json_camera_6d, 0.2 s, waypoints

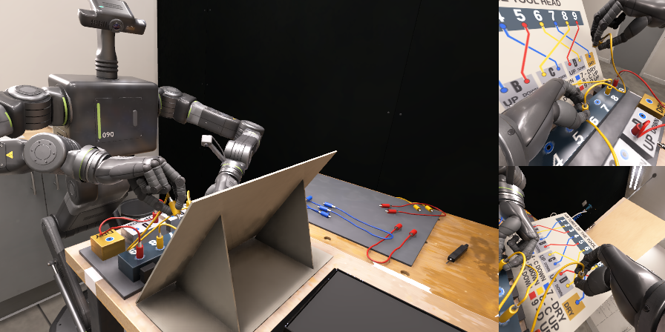R -140 73 555, 59 80 11, 81 -59 -6, 6, tips 15 34 124, 23 54 125, 6 58 125, -10 43 56, -22 42 51. L -121 135 714, -62 78 -8, -38 -21 90, 5, tips 18 -37 124, 26 -58 126, 7 -57 126, -10 -43 56, -22 -42 51. Base. Camera 1292, 8 -95 -32
{"right": {"position": [-0.140, 0.073, 0.555], "rotation": [-0.016, -0.124, 0.992, 0.808, -0.586, -0.060], "gripper": 0.006, "thumb": [0.015, 0.034, 0.124], "index": [0.023, 0.054, 0.125], "middle": [0.006, 0.058, 0.125], "ring": [-0.010, 0.043, 0.056], "little": [-0.022, 0.042, 0.051]}, "left": {"position": [-0.121, 0.135, 0.714], "rotation": [-0.688, -0.582, -0.433, -0.384, -0.214, 0.898], "gripper": 0.005, "thumb": [0.018, -0.037, 0.124], "index": [0.026, -0.058, 0.126], "middle": [0.007, -0.057, 0.126], "ring": [-0.010, -0.043, 0.056], "little": [-0.022, -0.042, 0.051]}, "base": [0.000, 0.000, 0.000]}

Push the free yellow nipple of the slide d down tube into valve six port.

{"right": {"position": [-0.140, 0.073, 0.555], "rotation": [-0.016, -0.125, 0.992, 0.808, -0.586, -0.061], "gripper": 0.000, "thumb": [0.015, 0.041, 0.122], "index": [0.023, 0.053, 0.124], "middle": [0.006, 0.052, 0.123], "ring": [-0.010, 0.042, 0.056], "little": [-0.021, 0.041, 0.051]}, "left": {"position": [-0.128, 0.143, 0.717], "rotation": [-0.751, -0.503, -0.428, -0.373, -0.211, 0.903], "gripper": 0.000, "thumb": [0.018, -0.060, 0.114], "index": [0.022, -0.044, 0.121], "middle": [0.006, -0.043, 0.119], "ring": [-0.011, -0.042, 0.056], "little": [-0.022, -0.042, 0.051]}, "base": [0.000, 0.000, 0.000]}
